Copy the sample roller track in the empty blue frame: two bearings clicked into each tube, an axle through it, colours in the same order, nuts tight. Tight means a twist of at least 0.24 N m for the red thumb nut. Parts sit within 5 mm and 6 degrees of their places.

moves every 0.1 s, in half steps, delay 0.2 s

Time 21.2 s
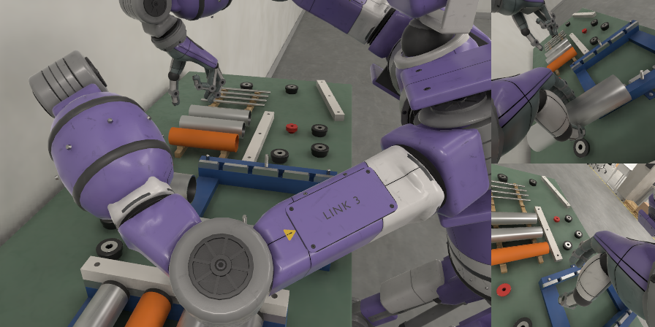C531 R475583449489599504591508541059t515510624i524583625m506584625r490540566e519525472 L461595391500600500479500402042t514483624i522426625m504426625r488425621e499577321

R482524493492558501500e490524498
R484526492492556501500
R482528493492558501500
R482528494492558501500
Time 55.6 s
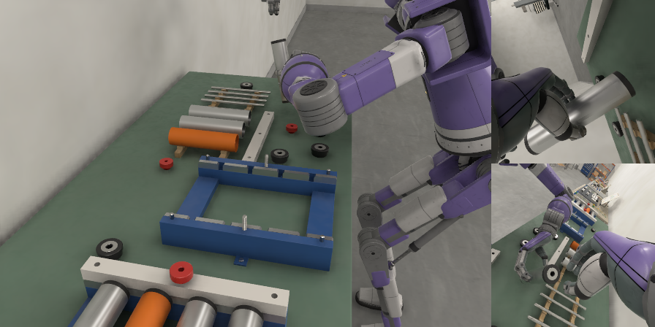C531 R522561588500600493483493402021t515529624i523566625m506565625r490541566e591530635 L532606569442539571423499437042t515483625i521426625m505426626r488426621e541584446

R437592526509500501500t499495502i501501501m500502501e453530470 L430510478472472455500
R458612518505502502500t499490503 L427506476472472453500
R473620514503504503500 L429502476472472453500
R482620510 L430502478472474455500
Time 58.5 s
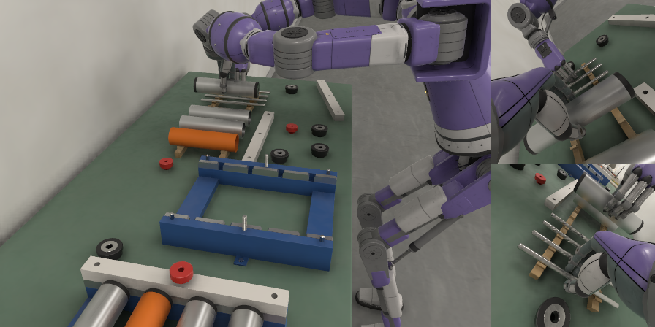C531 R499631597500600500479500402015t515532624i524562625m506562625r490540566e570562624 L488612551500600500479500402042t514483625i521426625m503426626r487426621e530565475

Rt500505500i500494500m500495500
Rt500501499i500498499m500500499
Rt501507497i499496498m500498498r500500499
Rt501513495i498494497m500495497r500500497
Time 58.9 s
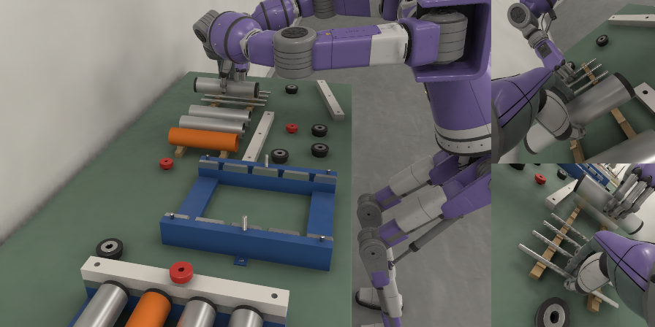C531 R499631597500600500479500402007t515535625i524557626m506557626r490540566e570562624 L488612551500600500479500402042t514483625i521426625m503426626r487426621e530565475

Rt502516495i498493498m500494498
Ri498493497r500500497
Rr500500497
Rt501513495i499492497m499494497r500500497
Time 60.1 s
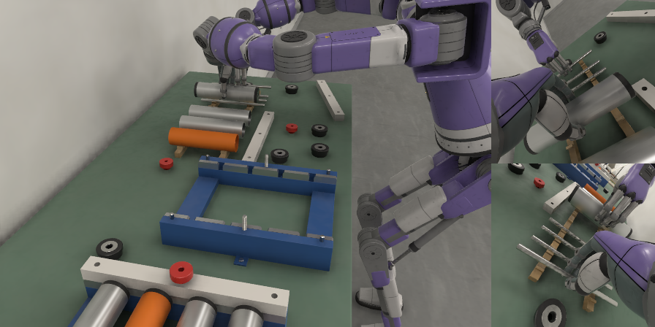C531 R501625598496600502477502403005t515537624i524557625m506557625r490541557e575555629 L488619551500600500478500402042t514483625i521426625m503426626r487426621e531569476

R590486492515514526500 L502530499
R591494464510510519500 L500524500
R583496439505504511500e558486525 L500516500
R570498423e526496511
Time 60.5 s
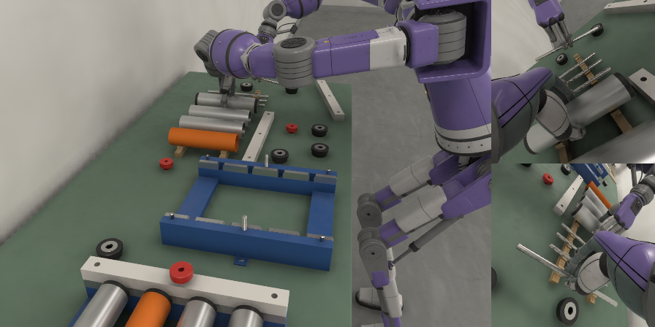C531 R516620599481597514467507406005t515537624i524557625m506557625r490542556e592548640 L489626551500600500478500402042t514483625i521426625m503426626r487426621e531571476

R559500414498498496500 L500502500
R547500411494496492500e480508493
R540500405493494490500e467508488
R535502407493494488500e450494473
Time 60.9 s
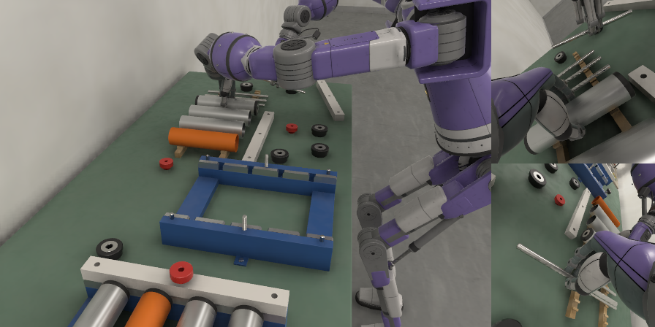C531 R531620579480597513468507406005t515537624i524557625m506557625r490542556e597546642 L488627551500600500478500402042t514483625i521426625m503426626r487426621e531572477

R532502406492492486500
R529502403491492484500
R525502405489492485500 Lt501476495i499512498r501503500
R522506413489492485500
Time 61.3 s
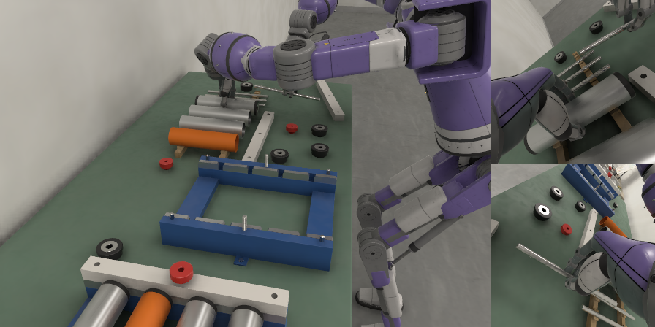C531 R538621558490599507473504404005t515537624i524557625m506557625r490542556e585545636 L488627551500600500478500402042t514483625i521426625m503426626r487426621e531572477

R516512426491492489500e448506459
R511522448494494492500
R506530469496496495500
R503522488497498497500t503514495r500501500
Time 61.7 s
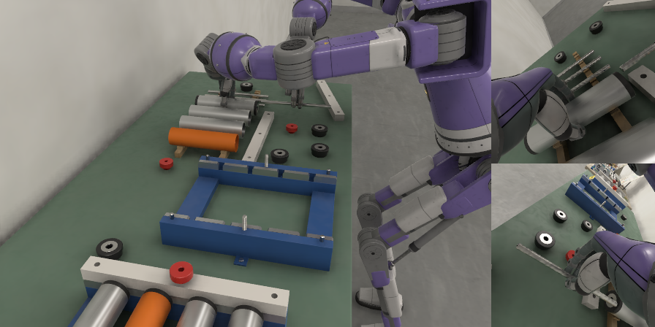C531 R542624541499600501479501402005t515537624i524557625m506557625r490542556e574546627 L488627551500600500478500402042t514483625i520426625m503426626r488426622e531572477

R503510497
R500500500
hold
hold
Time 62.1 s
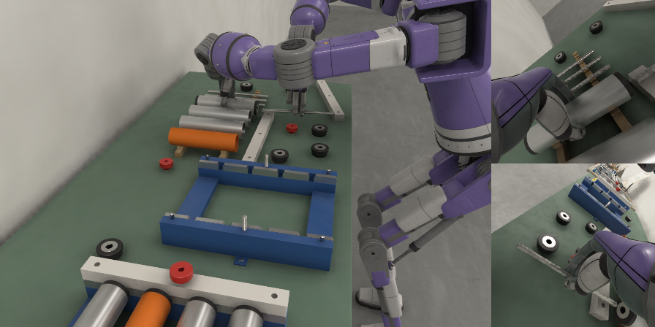C531 R543627539500600500480500402005t515537624i524557625m506557625r490543556e572549626 L488627551500600500478500402042t514483625i520426625m503426626r488426622e531572477

hold
R494500502501502502500
R491500504502504504500
R488500503502502504500
R490500502500502504500
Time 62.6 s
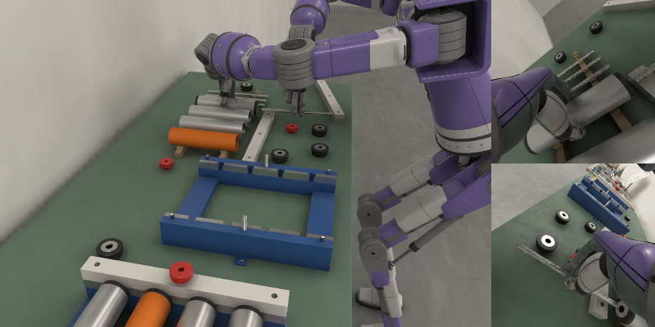C531 R542627540499600500479500402005t515537624i524557625m506557625r490543556e572549626 L488627551500600500478500402042t514483625i520426625m503426626r488426622e531572477

R491500504
R493500503501500502500
R492498501
R494498500
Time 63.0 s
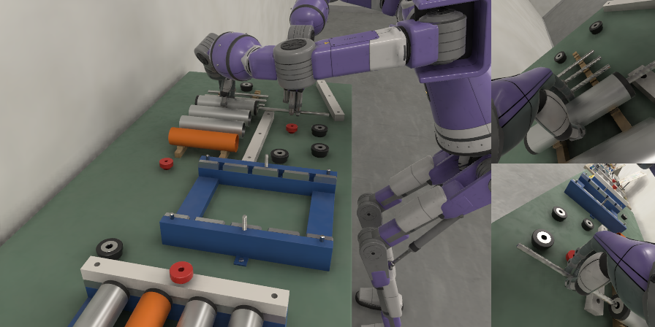C531 R540627541497600501478500403005t515537624i524557625m506557625r490543556e572549626 L488627551500600500478500402042t514483625i520426625m503426626r488426622e531572477

R494500500
R492500501
hold
hold
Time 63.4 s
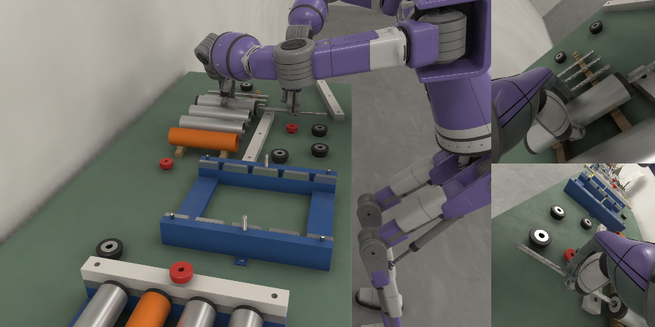C531 R539627541497600501478500402005t515537624i524557625m506557625r490543556e572549626 L488627551500600500478500402042t514483625i520426625m503426626r488426622e531572477

hold
R494500500
R486500502
R476500504
R466498508
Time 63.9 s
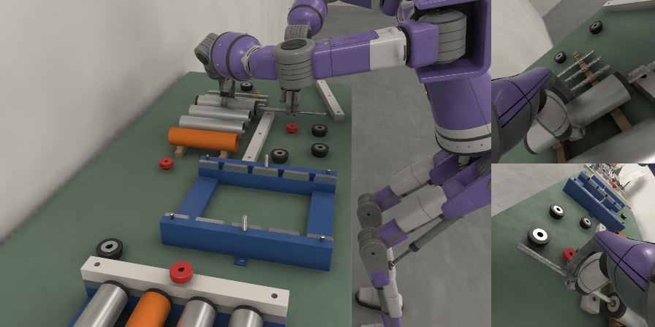C531 R538627541497600501478500402005t515537624i524557625m506557625r490543556e572549625 L488627551500600500478500402042t514483625i520426625m503426626r488426622e531572477

R460498508
R455498511 Lt502476495m501508498r499504499
R455500511
R454500509
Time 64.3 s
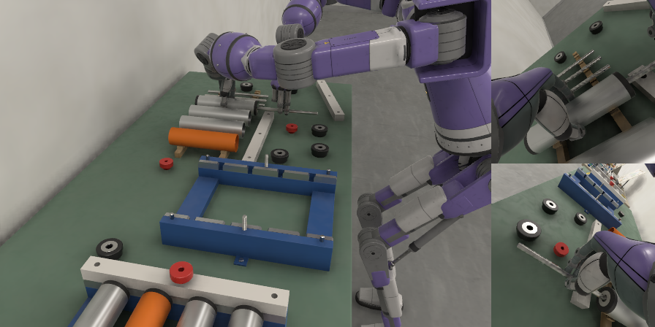C531 R531627542497600501478500402005t515537624i524557625m506557625r490543556e571551624 L488627551500600500478500402042t514483625i520426625m503426626r488426622e531572477

R457500507
R462498507
R474498505
R482500503t501510497i498494498m500496498
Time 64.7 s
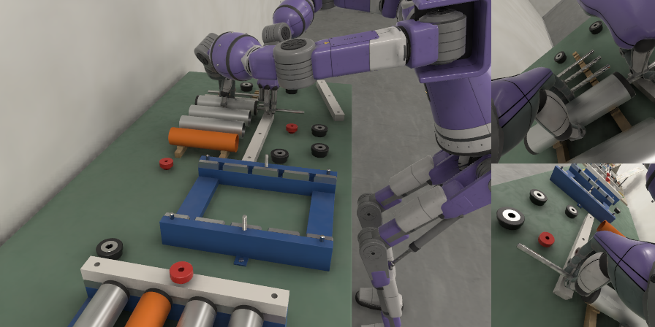C531 R521627544497600501478500402005t515537624i524557625m506557625r490543556e568554622 L488627551500600500478500402042t514483625i520426625m504426626r487426622e531572477

Rt500503499i499498499m500499499
R498500501t500499500i500501500m500501500
Rt500499500m500501500
Rt500499500i500502500m500502500
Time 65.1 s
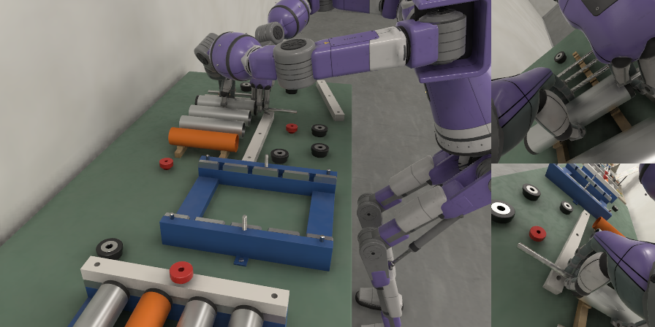C531 R517627545497600501478500402006t515536624i524557625m506558625r490543556e567556621 L488627551500600500478500402042t515483625i520426625m504426626r487426622e531572477

Rt500498500i500502500m500502500
Rt500494500i500507500m500506500r500499502
Rr500499505
Rr500499505
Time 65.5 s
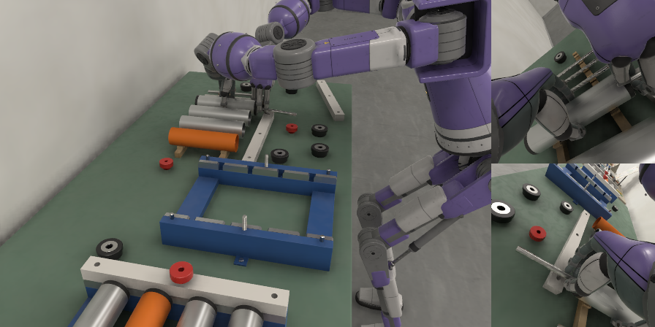C531 R517627545497600501478500402010t515534624i524559625m506560625r490543556e567556621 L488627551500600500478500402042t514483625i520426625m504426626r487426622e531572477

Rr500499506
R504500500r500499505
R528502495r500499504
R556506489499500498500t500499500e513480514
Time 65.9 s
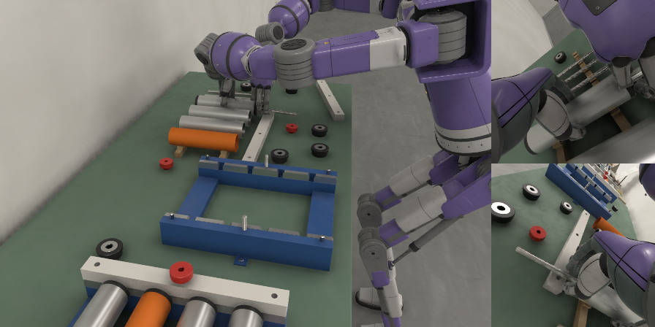C531 R517627545497600501478500402021t515529624i524565625m506565625r490541562e567556621 L488627551500600500478500402042t514483625i520426625m504426626r487426622e531572477

R574508486500500496500
R580506484500500496500
R570504486498500496500
R553504491
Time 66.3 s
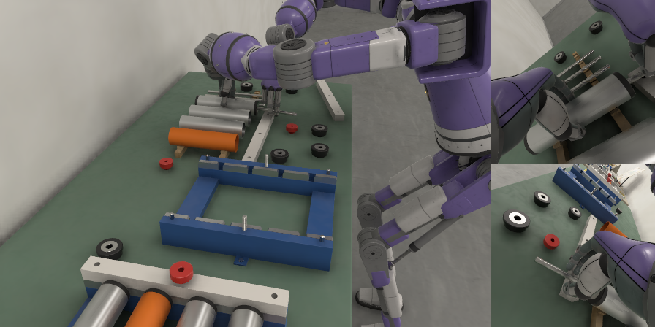C531 R527628543498600501478500403022t515528624i524565625m506565625r490540565e570552623 L488627551500600500478500402042t514483625i520426625m504426626r487426622e531572477

R526504495
R510502498
hold
hold
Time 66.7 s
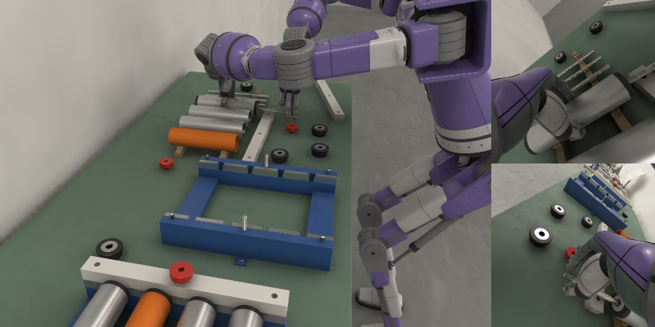C531 R539629541499600500478500403022t515528624i524565625m506565625r490540566e571550625 L488627551500600500478500402042t515483625i520426625m504426626r487426622e531572477

R500502500
R501502502
hold
hold
Rt500502500i500497500m500498500
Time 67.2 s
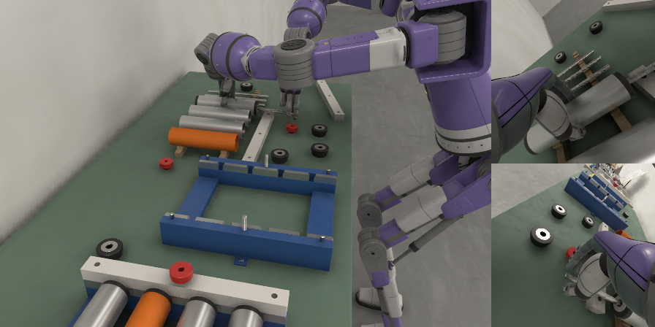C531 R539629541499600500478500403022t515528624i524565625m506565625r490540566e572550625 L488627551500600500478500402042t515483625i520426625m504426626r487426622e531572477

Rt500504500i500495500m500496500
Ri500494500
Rt500504501i500494500m500496501
Rt500504501i500494500m500496501
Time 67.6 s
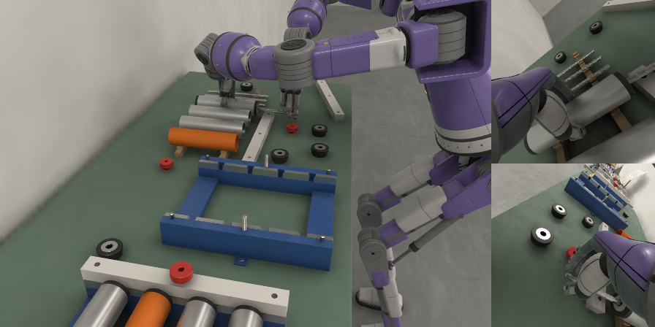C531 R539629541499600500478500403017t515531624i524562626m506562625r490540566e572550625 L488627551500600500478500402042t515483625i520426625m504426626r487426622e531572477

Rt500505500i500494500m500495500
Rt500507500i499494500m500494500
Rt500502499i499499499m500494499
Rt501505498i499496498m500498499
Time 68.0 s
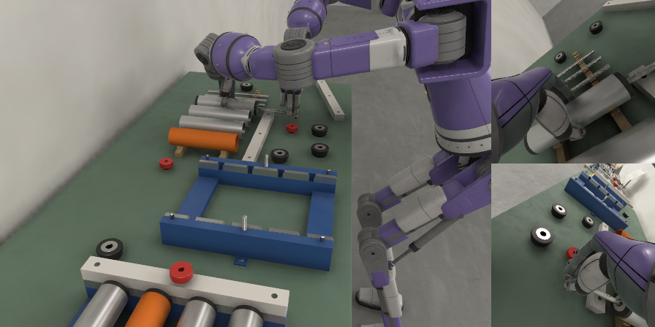C531 R539629541499600500478500403008t515534625i525556626m506557626r490540566e572550625 L488627551500600500478500402042t515483625i520426625m504426626r487426622e531572477

Rt501512496i499494498m499497498r500500499
Rt502518494i499492497m499495496r500500497
Rt502518494i498491497m499493496
Rr500500497
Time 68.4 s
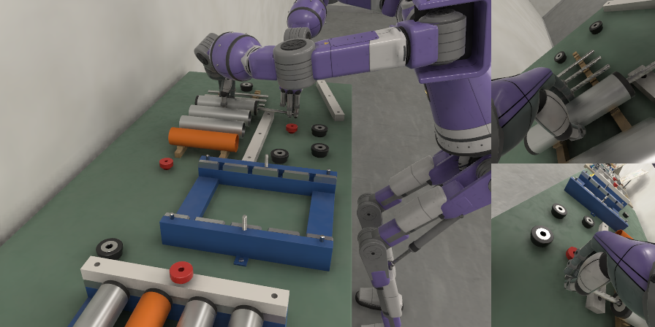C531 R539629541499600500478500403005t515535625i524555626m506556625r490540564e572550625 L488627551500600500478500402042t515483625i520426625m504426626r487426622e531572477

Rm500494497r500500497
hold
Rr500500497
hold
R498500501r500501497
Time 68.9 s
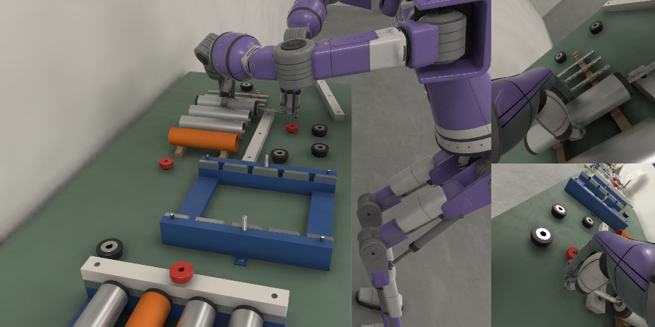C531 R539629541499600500478500403005t515535625i524555626m506556625r490541560e572550625 L488627551500600500478500402042t515483625i520426625m504426626r487426622e531572477

R489494500
R478488500
R467490503t501517494r500501499
R459494506
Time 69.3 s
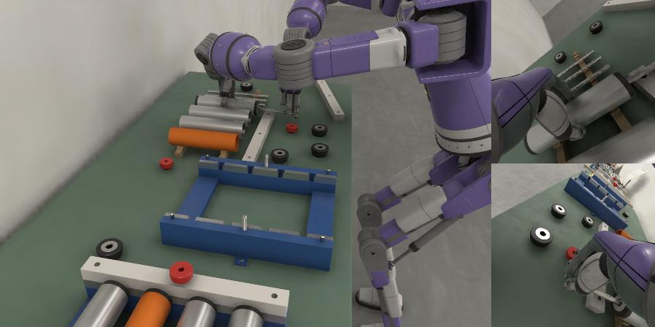C531 R538628541500600500478500403005t515535625i524555626m507556625r490541557e572550625 L488627551500600500478500402042t515483625i520426625m504426626r487426622e531572477

R456496508
R456498508
R457500507
R464500507
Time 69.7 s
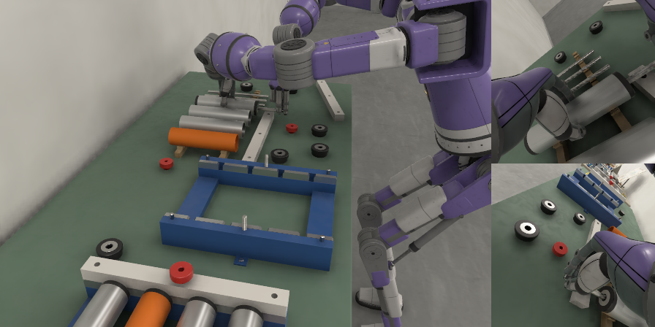C531 R529627543500600500478500403005t515535625i524555626m507556625r490542556e570553623 L488627551500600500478500402042t515483625i520426625m504426626r487426622e531572477

R472500505
R478502505 Lt500476495i501511498r501503499
R488502503
hold
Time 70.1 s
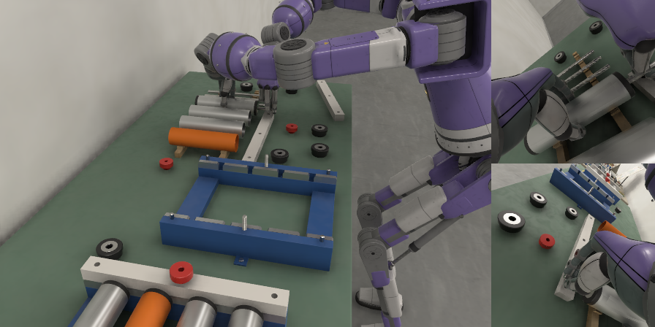C531 R522627544500600500478500403005t515535625i524555626m507556625r490542556e568554622 L488627551500600500478500402042t515483625i520426625m504426626r487426622e531572477

hold
R497500499
R495500498
R493500499
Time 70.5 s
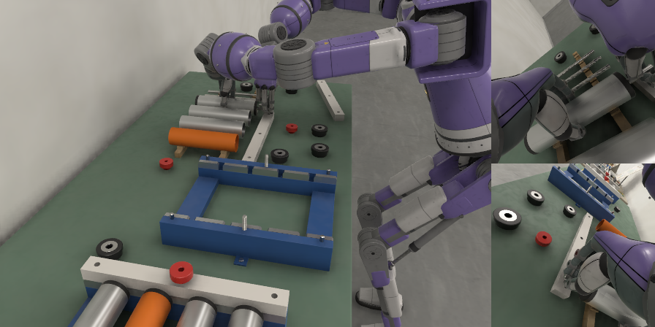C531 R520627544500600500478500403005t515536625i524555626m507556625r490542556e568555622 L488627551500600500478500402042t514483625i521426625m504426626r488426621e531572477

R492500501
R490500502
R490502502
R490500502
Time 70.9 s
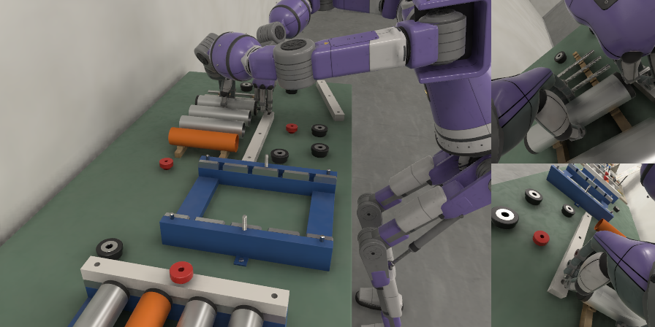C531 R519626544500600500478500403005t515535625i524555626m507556625r490542556e567555621 L488627551500600500478500402042t514483625i521426625m504426626r488426621e531572477

R490500502
R490500502
R492500501 Lt502476495
hold
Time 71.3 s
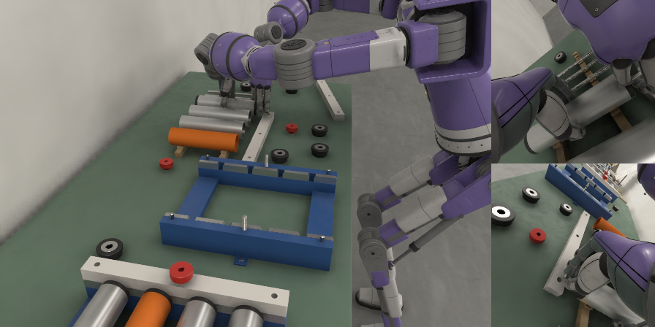C531 R517626545500600500478500403005t515536625i524555626m507556625r490542556e567556620 L488627551500600500478500402042t514483625i521426625m504426626r488426621e531572477

hold
hold
Rt500508498i499495499m500497499
Rt501500500i500499500m500499500
Rt500499500i500501500m500501500
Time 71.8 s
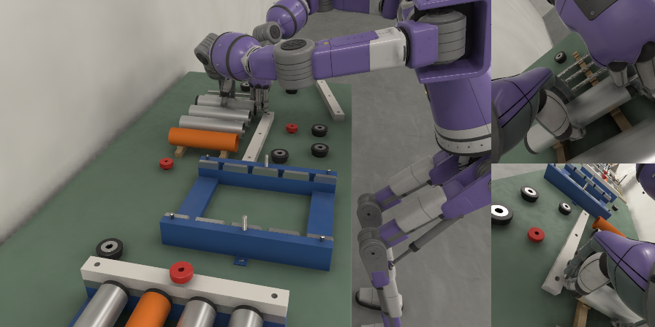C531 R516626545500600500478500403005t515535625i525555626m507556625r490542556e567556620 L488627551500600500478500402042t515483625i521426625m504426626r488426621e531572477

Rt500499500i500502500m500502500
Rt500499499i500502499m500503499
Rt500498500i500503500m500503500
Rt500495499i499508499m500505500r500499504
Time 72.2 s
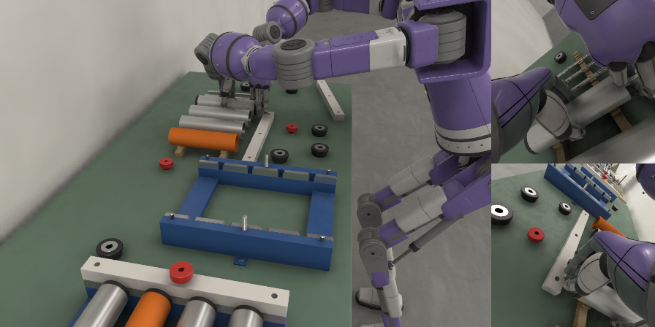C531 R516626545499600500478500403009t515533625i525557627m507558625r490542556e567556620 L488627551500600500478500402042t515483625i521426625m504426626r488426621e531572477

Rt500496500i499506500r500499505
Rt500499500r500499505
Rr500499505
R504500498r500499505
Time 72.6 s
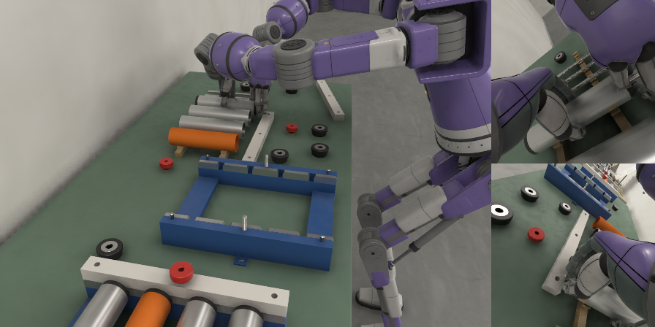C531 R516627545499600500478500403019t515529624i524564626m507563625r490541561e567556620 L488627551500600500478500402042t515483625i521426625m504426626r488426621e531572477

R512500497
R520500496
R528500495
R532500498
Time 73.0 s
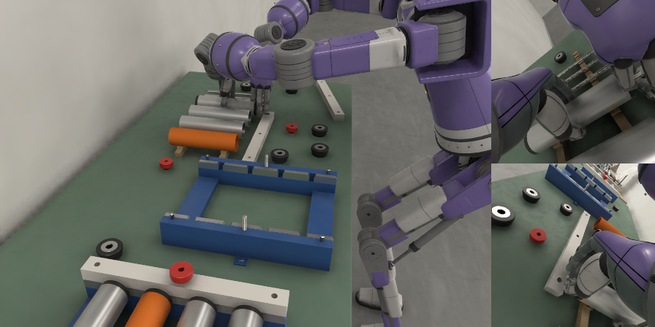C531 R518627544499600500478500403018t515530625i524564626m507563625r490540566e567556620 L488627551500600500478500402042t515483625i521426625m504426626r488426621e531572477

R528500505e512484512
R523500512
R513500521
R502500521
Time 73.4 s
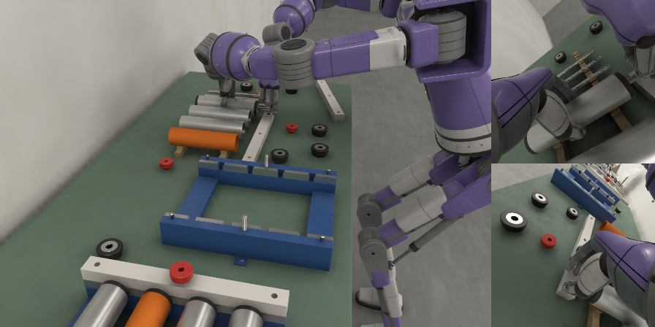C531 R524626545499600500478500403018t515530625i524564626m507563625r490540566e570553624 L488627551500600500478500402042t515483625i521426625m504426626r488426621e531572477

R490500513
R484500504
R486500502
R484500503
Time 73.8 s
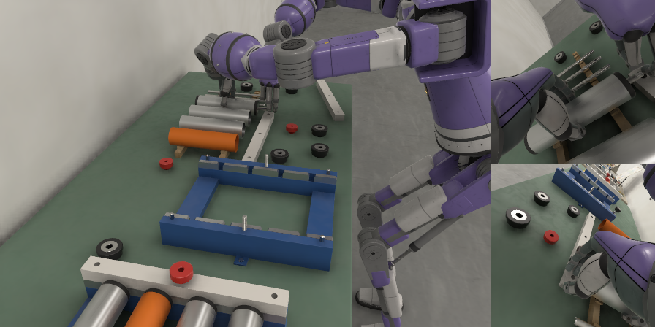C531 R524627548499600500478500403018t515530625i524564626m507563625r490540566e571553625 L488627551500600500478500402042t515483625i521426625m504426626r488426621e531572477

R484500503m499500500
R486500504
R492500501
R496500500m500501500
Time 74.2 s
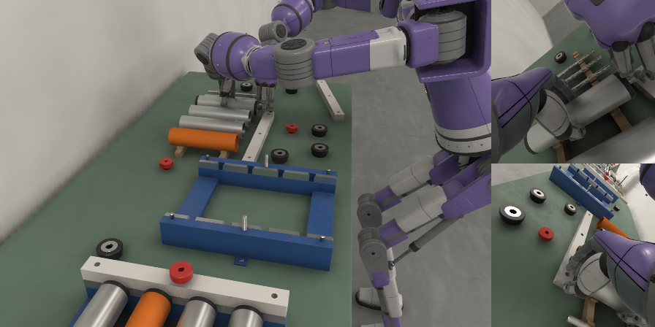C531 R520626549500600500478500403018t515530625i524564626m506563625r490540566e570554624 L488627551500600500478500402042t515483625i521426625m504426626r488426621e531572477

R496500500
R496500502
hold
Lt503476495i499511498m500508497r500503500
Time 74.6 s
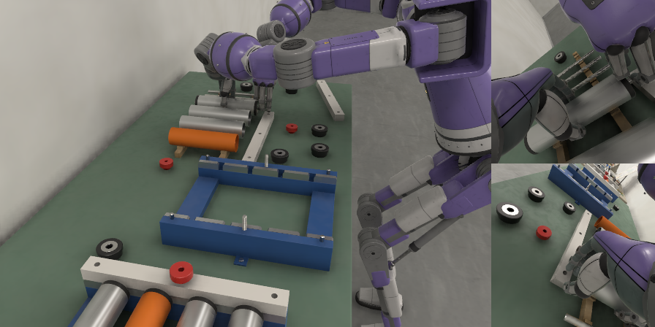C531 R519626549499600500478500403019t515530625i524564626m506564625r490540566e570555624 L488627551500600500478500402042t515483625i521426625m504426626r488426621e531572477

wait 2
R506500498m500500501
R512496497 L500496500
R516480497m500499500 L500478500
R522458500 L501456497
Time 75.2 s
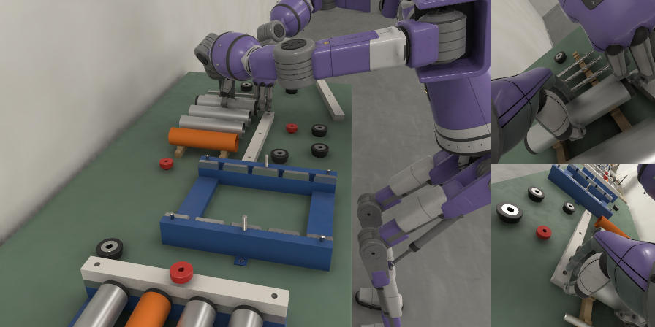C531 R520626549499600500478500403019t515530625i524564626m506564625r490540566e570555624 L488627551500600500478500402042t515483625i521426625m504426625r488426622e531572477

R532432508502500499500 L505432481501496502500
R541412520501500497500 L509420459501492502500t500476495i500512498r500503499
R544404538501500497500 L516438426500486500500e506468406
R544406558502498495500 L523466399499480498500e521480380
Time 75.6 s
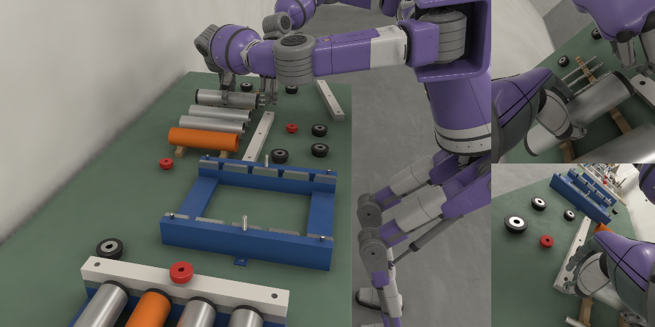C531 R524618549499600500478500403018t515530625i524564626m506563625r490540566e573549627 L489619550500600500479500402042t517482625i521425625m504426625r488426622e531568473

R542412569502498495500 L526484387501478497500t499477494i500513497e534490375
R537422578 L529486388502478499500e545490381
R526448593501498497500 L529488388500474500500e555490388
R511478604 L531488387499472498500e564492395
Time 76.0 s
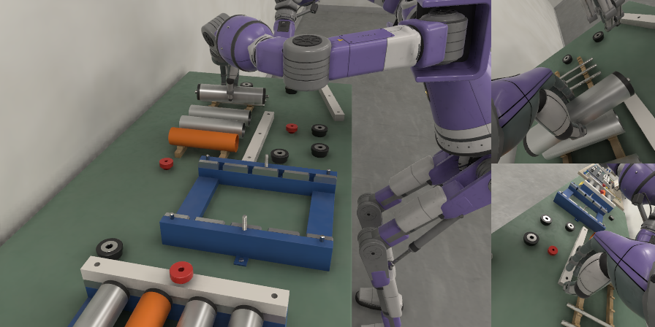C531 R534598560501600501478502402018t515530625i524564626m506563625r490540566e587541636 L493610530499600500493500400042t517482625i521425625m504426625r488427621e535563449

R491520586499498498500 L531490389499472498500e572490402
R477552564498500501500 L532490386499472498500e580488407
R473560540 L532490386499470498500e586486416
R479546522501500502500 L535490392499468498500t499476495i500512498r500502500e589486428
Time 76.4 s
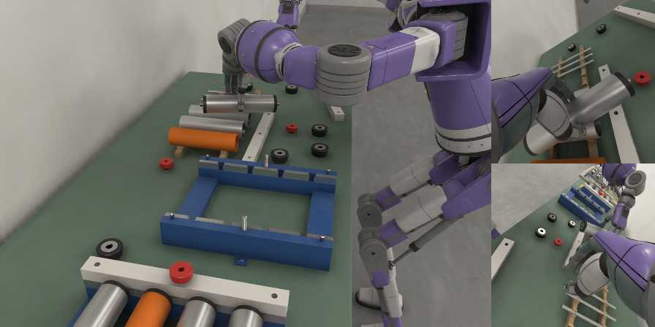C531 R537592580501600501479501402018t515530625i524564626m506563625r490540566e600543643 L500608506499600500513500401042t516483624i521426625m504426625r488427621e549561426

R489526511 L537492391499466498500e599486432
L540492390500464500500e605484440
R500500500 L540494394500462500500
L541494392499460498500
